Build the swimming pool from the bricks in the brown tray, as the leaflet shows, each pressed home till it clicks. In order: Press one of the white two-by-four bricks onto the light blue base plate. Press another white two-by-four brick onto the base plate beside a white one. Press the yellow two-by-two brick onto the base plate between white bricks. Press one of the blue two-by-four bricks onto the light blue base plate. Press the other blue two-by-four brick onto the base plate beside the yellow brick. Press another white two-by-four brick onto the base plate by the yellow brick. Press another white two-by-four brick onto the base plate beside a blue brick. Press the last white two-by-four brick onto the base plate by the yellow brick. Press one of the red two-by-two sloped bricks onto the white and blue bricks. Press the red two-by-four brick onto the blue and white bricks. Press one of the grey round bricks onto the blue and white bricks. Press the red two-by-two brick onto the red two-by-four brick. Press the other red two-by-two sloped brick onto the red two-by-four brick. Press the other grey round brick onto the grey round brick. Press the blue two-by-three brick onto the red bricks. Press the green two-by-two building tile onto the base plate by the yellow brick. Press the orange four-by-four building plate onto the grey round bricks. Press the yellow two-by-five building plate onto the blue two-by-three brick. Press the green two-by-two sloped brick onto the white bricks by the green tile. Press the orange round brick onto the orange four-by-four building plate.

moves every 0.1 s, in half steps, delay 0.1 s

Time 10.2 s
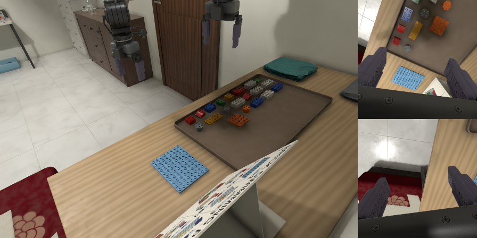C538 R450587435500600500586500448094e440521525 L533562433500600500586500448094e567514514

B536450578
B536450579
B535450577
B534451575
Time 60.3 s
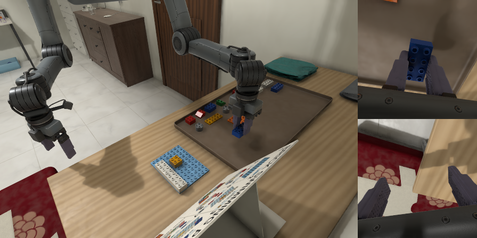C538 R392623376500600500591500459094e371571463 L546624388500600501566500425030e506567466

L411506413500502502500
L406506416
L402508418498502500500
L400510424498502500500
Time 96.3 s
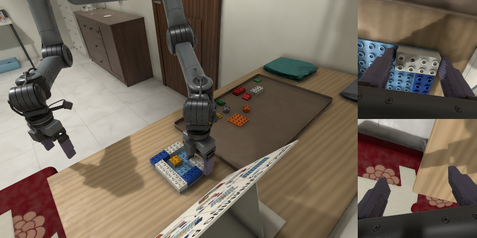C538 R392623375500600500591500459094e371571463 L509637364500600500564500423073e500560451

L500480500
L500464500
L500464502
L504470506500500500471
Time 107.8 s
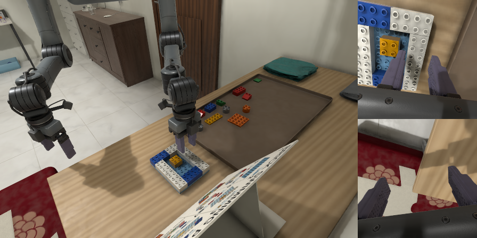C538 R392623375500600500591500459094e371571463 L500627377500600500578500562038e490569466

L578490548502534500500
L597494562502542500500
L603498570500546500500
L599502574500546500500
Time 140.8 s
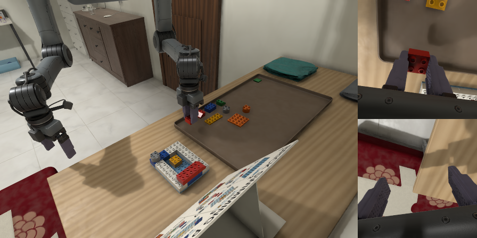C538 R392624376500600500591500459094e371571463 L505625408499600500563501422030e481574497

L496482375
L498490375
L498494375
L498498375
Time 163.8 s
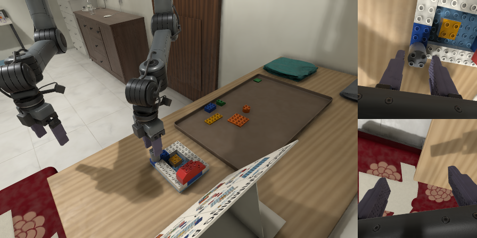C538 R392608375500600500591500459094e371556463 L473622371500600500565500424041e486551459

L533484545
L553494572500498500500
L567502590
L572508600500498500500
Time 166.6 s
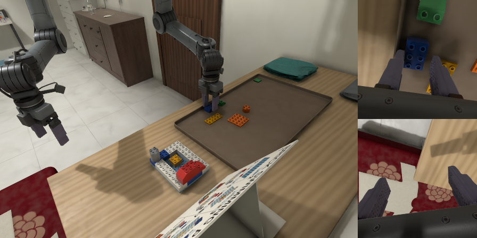C538 R392608376500600500591500459094e371556463 L528635443500600500569500428038e482557516

hold
L500504500
L500510500
L500512500
L500508500500500500484
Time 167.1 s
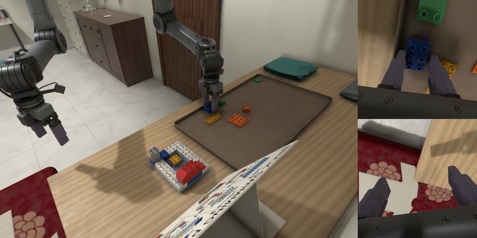C538 R392608376500600500591500459094e371556463 L528636443500600500569500428038e483557516

hold
hold
hold
hold
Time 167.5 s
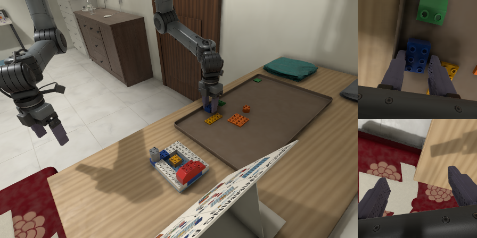C538 R392608376500600500591500459094e371556463 L528637443500600500569500428038e483557516

hold
L500498500
L500484500
L500468498
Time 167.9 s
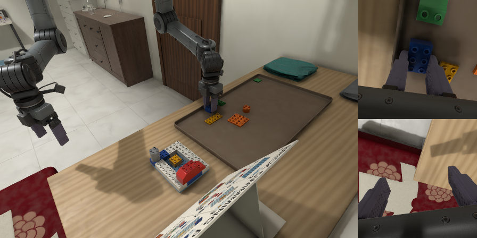C538 R392608376500600500591500459094e371556463 L528636443500600500569500428030e483557516

L499462490500496500500
L494462475502488500500
L484464443502472500500
L475466410500458500500
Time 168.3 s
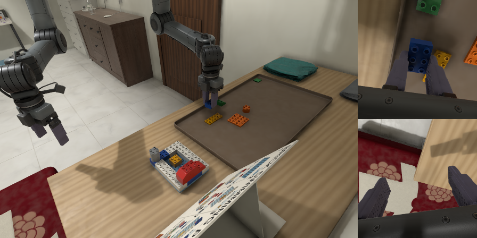C538 R392608376500600500591500459094e371556463 L527628439500600500574500433030e479557513

L471468389500448500500
L469472381500442500500
L468474377500442500500
L468476377500442500500
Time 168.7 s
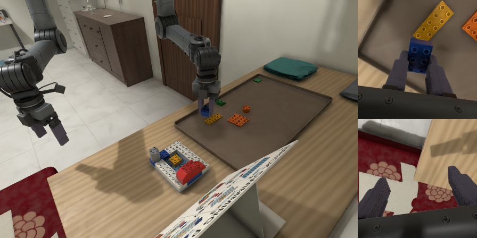C538 R392608376500600500591500459094e371556463 L519621414500600501595500468030e485559500

L468480377498440500500
L468484377498440500500
L468488377500440500500
L468490377500440500500
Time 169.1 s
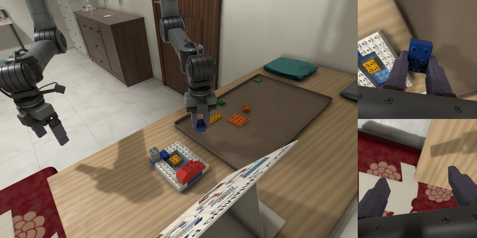C538 R392608376500600500591500459094e371556463 L512617387500600501599500514030e492557478

L468494377498442500500
L469500383498446500500
L473504406500454500500
L479508432500468500500
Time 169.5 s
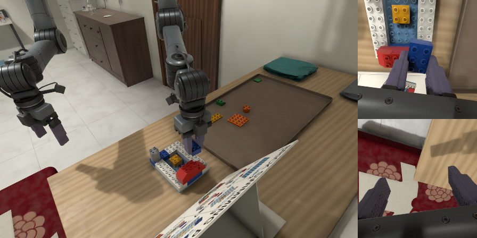C538 R392608375500600500591500459094e371556463 L504616361500600501584500555030e491546451

L489514467498484500500
L495514492498494500500
hold
L500502500
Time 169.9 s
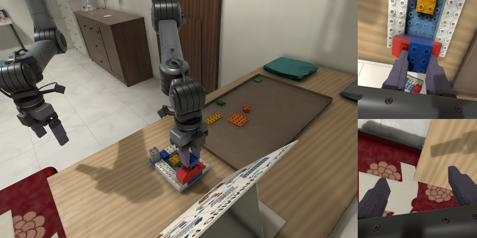C538 R392608376500600500591500459094e371556463 L502619354500600500577500564030e489538439

hold
hold
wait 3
L502500502
hold
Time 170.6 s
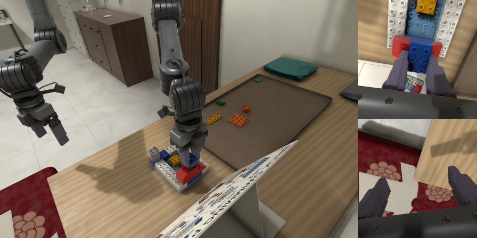C538 R392608375500600500591500459094e371556463 L502619354500600500577500564030e489538439

hold
hold
L498508500
L498514500
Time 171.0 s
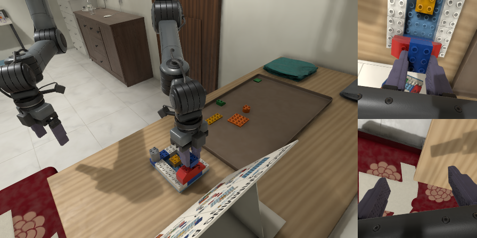C538 R392608375500600500591500459094e371556463 L502619354500600500577500564030e490538440

L498512500
L500506500
hold
L500502500
hold
L502504500
hold
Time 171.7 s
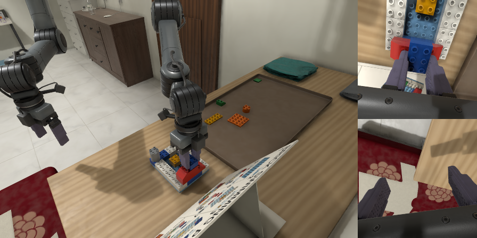C538 R392608376500600500591500459094e371556463 L502621354500600500577500564030e490537439

L500508502
L500512506
L499518508
L499522508
L499520510
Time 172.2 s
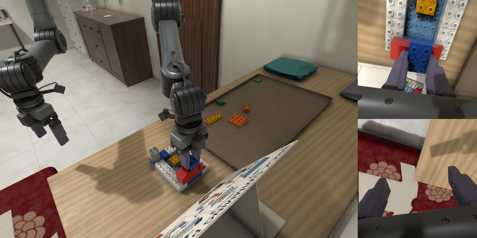C538 R392608375500600500591500459094e371556463 L502622354500600499577501564030e489537439

L499520510
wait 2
L500512506
L500502502502500500511
L500500500
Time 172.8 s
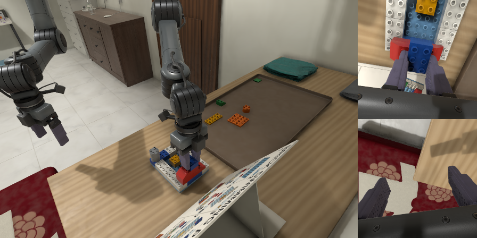C538 R392608375500600500591500459094e371556463 L502622354500600500577500564030e489537439

hold
hold
L500500500
hold
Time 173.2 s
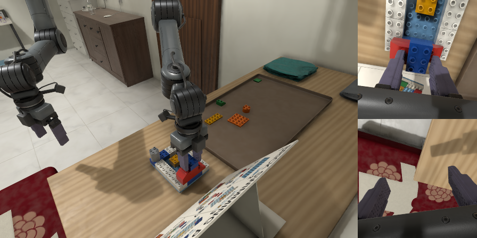C538 R392608376500600500591500459094e371556463 L502622354500600500577500564041e490536438

L500496500
L500478500
L500460500
L502458502
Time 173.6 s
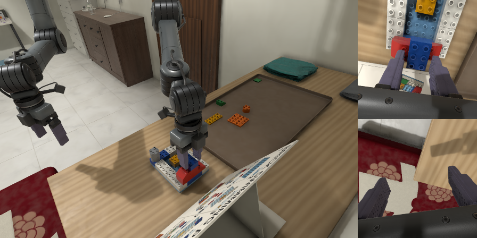C538 R392608376500600500591500459094e371556463 L502619354500600500577500564041e490537439

L504468506500500500503
L516480525
L530490551
L548496578
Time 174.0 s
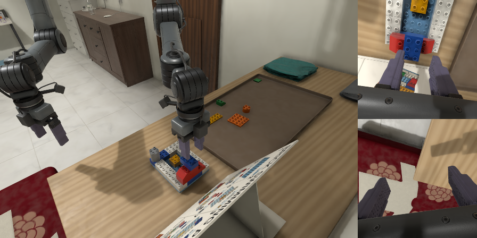C538 R392608375500600500591500459094e371556463 L505612358500600500577500564042e490542444

L560500599
L566504607
L568506610
L568510610
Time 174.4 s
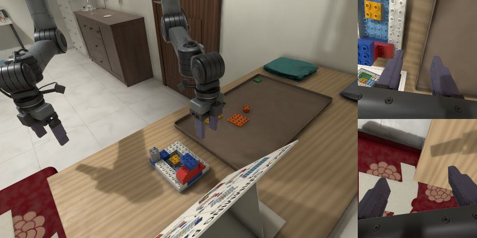C538 R392608376500600500591500459094e371556463 L518612380500600500577500564044e494553464

L570512610
L570514610
L568514610
L566516609
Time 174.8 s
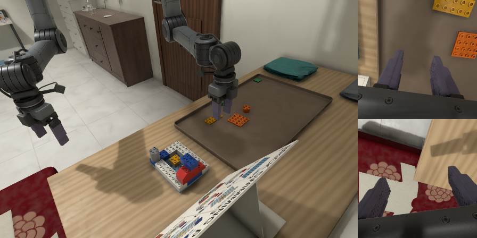C538 R392608376500600500591500459094e371556463 L534614404500600500577501564044e494558482

L566518609
L568520610
L568520608
L566520607500502498500
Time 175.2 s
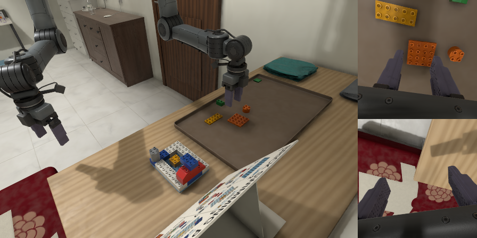C538 R392608376500600500591500459094e371556463 L550618428499600500577501564044e490559494

L566520607
L568520610502500500500
L570520608
L568518608
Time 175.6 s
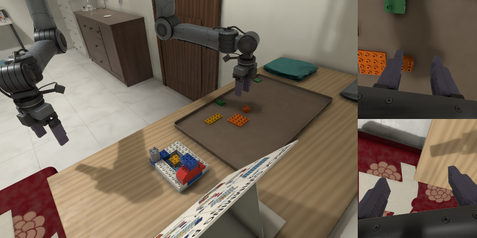C538 R392608376500600500591500459094e371556463 L565623453499600500578501563044e487559496

L566518609
L568516610
L570514610
L568514608
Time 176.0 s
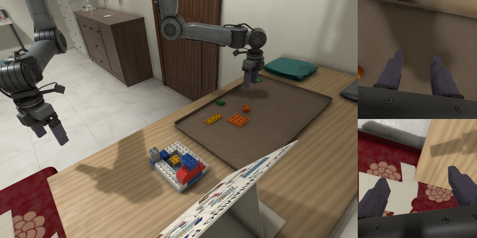C538 R392608375500600500591500459094e371556463 L581627477499600500578500563044e492559495

L566512605
L562510601
L553508588
L536504559
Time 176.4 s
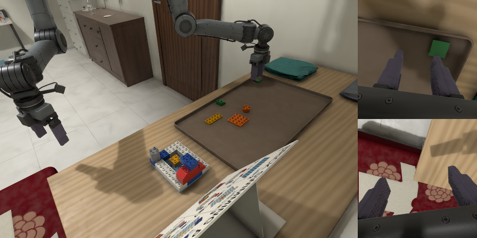C538 R392608376500600500591500459094e371556463 L596630499499600500577500563044e505557497

L518502529
L507502511
hold
hold
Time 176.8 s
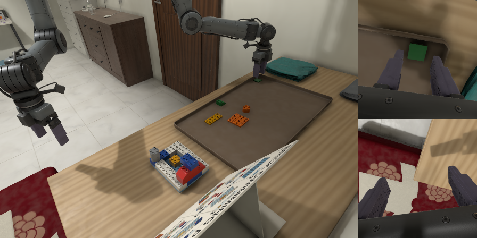C538 R392608375500600500591500459094e371556463 L599630506500600500577500563044e512556500

hold
L498506498500502500500
L498514498
L498526500
L500532500
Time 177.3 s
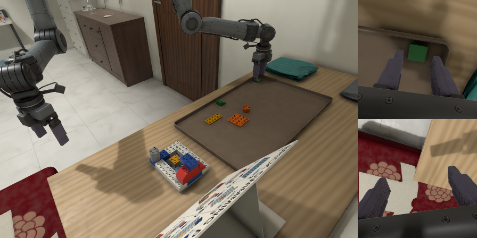C538 R392608376500600500591500459094e371556463 L599632505500600500578500563044e512556500

L500530500
L502522500500500500478
L500512500
L500504500
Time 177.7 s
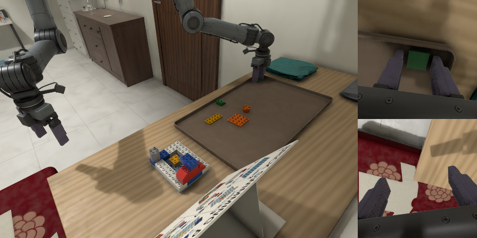C538 R392608376500600500591500459094e371556463 L599638505499600500578500563044e514555501

hold
hold
hold
L498498500
L498488500
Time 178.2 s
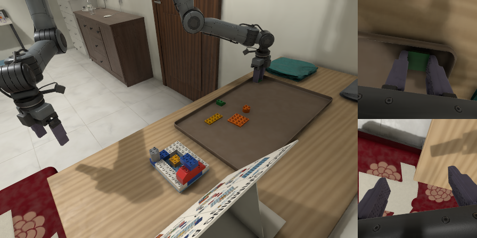C538 R392608376500600500591500459094e371556463 L599638505499600500578500563031e514555501

L496474494
L484466477
L466462453
L444464427500500500500
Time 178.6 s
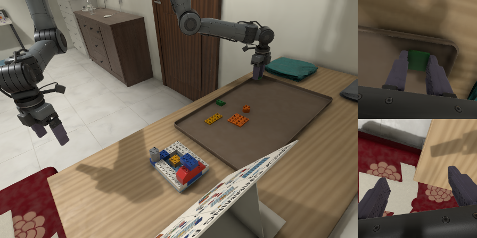C538 R392608376500600500591500459094e371556463 L597632502500600500578500563031e510556500

L431466408
L426468400
L424472398
L424476400
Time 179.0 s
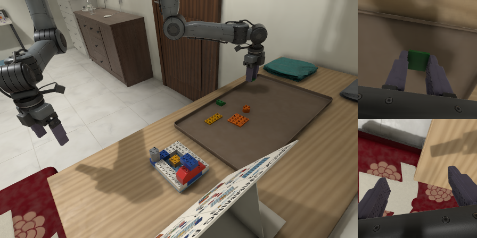C538 R392608375500600500591500459094e371556463 L581625482500600501578499563031e494559496

L422478400
L424482398
L424484398
L424486400
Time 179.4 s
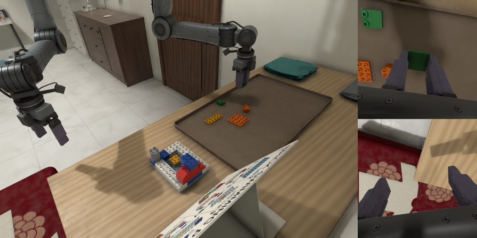C538 R392608376500600500591501459094e371556463 L563620460500600501578499563031e483559499

L424488400498498500500
L426490400
L426492398
L426494400500500502500
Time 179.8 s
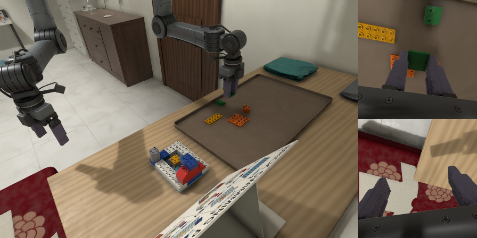C538 R392608376500600500591500459094e371556463 L546617438501600500577499563031e482559503

L424494398
L426496398
L426498398
L424498400
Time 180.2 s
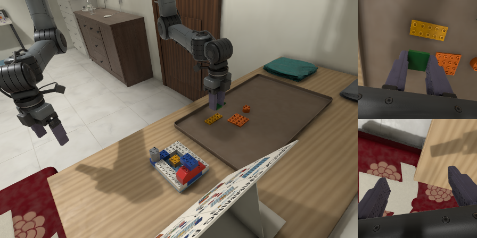C538 R392608376500600500591500459094e371556463 L528616415500600501577500563031e488559498

L424498400
L424500400
L426500400
L431500406498498500500
